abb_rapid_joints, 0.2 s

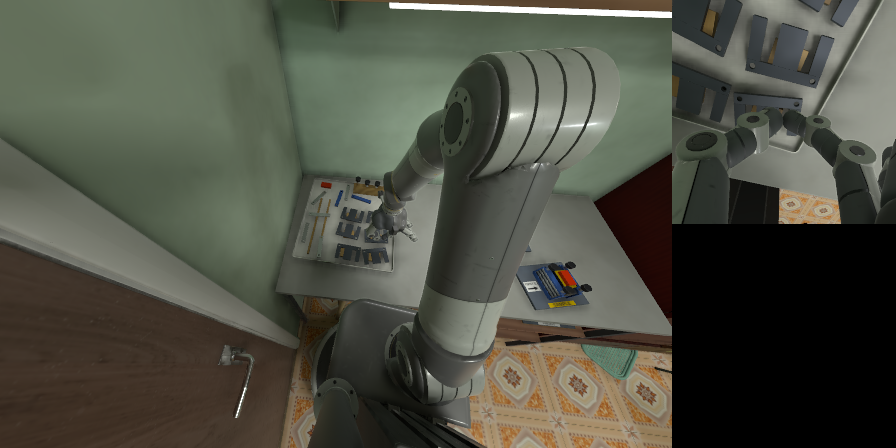R joints -22 22 -7 131 -2 32 69, 441 101 102, 0 0 -100, 38 -92 0, 0, tips 0 -13 175, 30 115 165, 0 9 177, -30 113 166. Torso joints 830. Base. Camera 7 172 835, 52 13 -85, 24 -97 0
MoveAbsJ [-21.6,22.0,-7.3,131.0,-2.4,31.8,69.0], vmax, fine, tool0;
g_MoveTo 0.0;
Set_thumb [0.0,-13.3,175.5];
Set_index [30.3,115.2,165.1];
Set_middle [0.0,8.7,177.4];
Set_ring [-30.3,113.3,166.0];
Set_torso [830.4];
Set_base [0.0,0.0,0.0];

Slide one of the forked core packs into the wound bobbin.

MoveAbsJ [-28.6,21.7,-8.8,131.6,-1.0,31.6,79.9], vmax, fine, tool0;
g_MoveTo 19.0;
Set_thumb [0.0,-22.3,175.7];
Set_index [30.3,124.2,157.9];
Set_middle [0.0,20.7,178.4];
Set_ring [-30.3,124.3,157.0];
Set_base [0.1,0.0,0.0];
